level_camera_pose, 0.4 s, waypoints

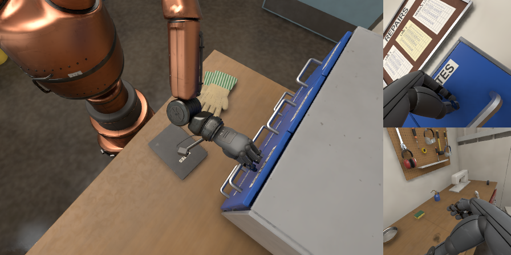R -508 314 90, 77 55 -31, -38 1 -92, 81, tips 13 -10 103, 18 89 104, 3 90 105, -11 90 102. L 138 468 100, 64 59 -49, -47 81 36, 0, tips 12 -31 105, 14 -44 105, 5 -36 62, -8 -34 55. Camera 793, -1 92 40, 100 1 0
R373578273577555469462501408081t500500500i500500500m500500500r500500500 L534617275564559451453581536000t500500500i500500500m500500500r500500500

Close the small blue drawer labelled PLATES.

R373579272577555469462502407081 L537617273564558451454581536006i497476501m500500499r499500500
